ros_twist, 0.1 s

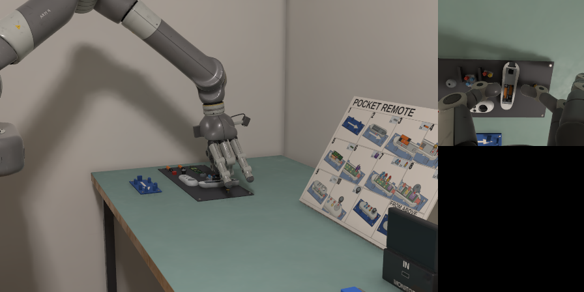R 693 74 38, 13 -3 -99, -7 -100 2, 36, tips 0 -31 158, 30 125 157, 0 28 160, -30 125 157. Camera 79 -1279 404, 40 90 -19, 91 -41 -1

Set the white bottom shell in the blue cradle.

twist: {linear: {x: -0.003, y: -0.002, z: -0.030}, angular: {x: 0.02, y: -0.03, z: -0.22}}
gripper: {position: 0.036}
thumb: {thumb_x: 0.000, thumb_y: 0.000, thumb_z: 0.000}
index: {index_x: 0.000, index_y: 0.000, index_z: 0.000}
middle: {middle_x: 0.000, middle_y: 0.000, middle_z: 0.000}
ring: {ring_x: 0.000, ring_y: 0.000, ring_z: 0.000}
